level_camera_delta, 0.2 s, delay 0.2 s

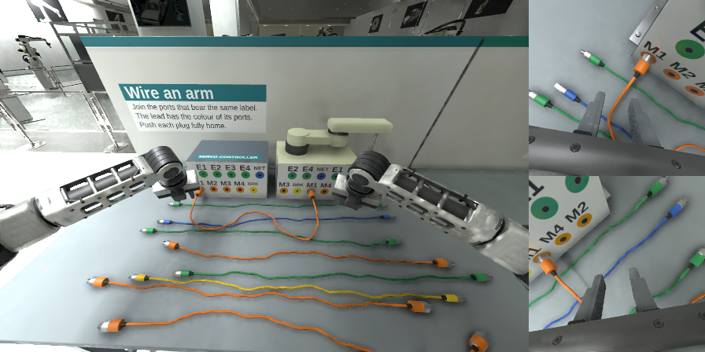R 265 395 393, 22 89 39, 87 1 -49, 33. L -262 398 431, -16 89 43, 93 0 36, 33. Base. Head 3 36. Camera 499, 0 59 81, 100 0 0

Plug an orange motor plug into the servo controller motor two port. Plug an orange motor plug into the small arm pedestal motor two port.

R565506463499536499500 L496508467499470500500 B500500500
